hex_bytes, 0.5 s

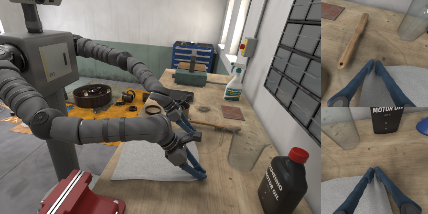R 175 500 444, 68 73 -6, -9 0 -100, 4. L 185 500 695, 68 73 -9, -13 0 -99, 5. Camera 520, 3 47 88, 100 -6 0

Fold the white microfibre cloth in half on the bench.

7F97D48158017F47FAFFF7F68357FC800800800F26
